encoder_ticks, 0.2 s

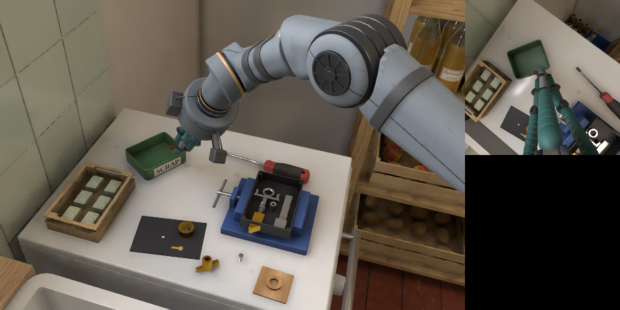R joints 56 -24 67 60 -12 24 -24, 685 -477 82, 43 -31 -85, -22 -95 23, 16. Torso joints 841. Camera 395 221 714, 19 -73 -66, -96 -28 4
2685,1775,2812,2736,1916,2321,1777,16,841

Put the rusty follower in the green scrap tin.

2638,1811,2886,2670,1850,2190,1855,8,841
